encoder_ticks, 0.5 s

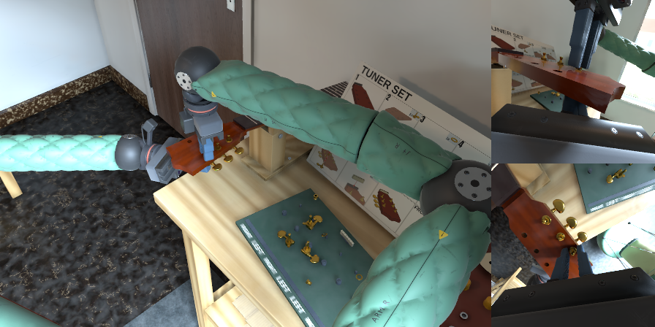R joints 107 18 -91 102 -74 91 -57, 676 117 1025, 0 0 -100, -64 -77 0, 16. L joints 79 64 -92 117 18 36 -117, 676 127 973, 6 -98 16, -100 -7 0, 0. Torso joints 517. Base. Camera 73 -295 1719, 62 33 -71, 46 -89 -1
3267,2256,1007,3206,1208,3078,1402,16,2951,2773,1006,3385,2252,2456,711,0,517,0,0,2048

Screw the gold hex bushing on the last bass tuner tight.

3216,2256,1064,3208,1170,3124,676,16,2944,2772,1013,3385,2261,2459,703,0,518,0,0,2048
